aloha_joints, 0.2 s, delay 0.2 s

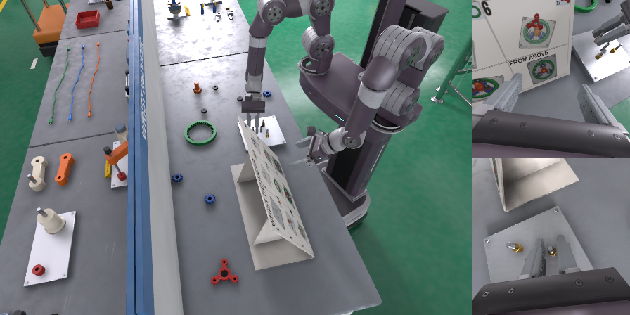R joints 22 9 70 95 97 43 8, 381 -156 38, 40 57 -72, 82 -57 0, 23. L joints 8 -5 59 119 115 42 8, 357 92 112, 44 -55 -71, -78 -62 1, 94. Torso joints 690. Base. Camera 873 603 974, -30 -56 -77, -85 52 -4
[0.139, -0.081, 1.033, 2.083, 1.999, 0.736, 0.147, 1.00, 0.382, 0.161, 1.223, 1.657, 1.695, 0.749, 0.139, 0.24, 0.690, 0.000, 0.000, 0.000]

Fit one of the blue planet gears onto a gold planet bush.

[0.140, -0.080, 1.033, 2.082, 1.999, 0.736, 0.147, 1.00, 0.381, 0.158, 1.220, 1.661, 1.695, 0.749, 0.141, 0.29, 0.690, 0.000, 0.000, 0.000]
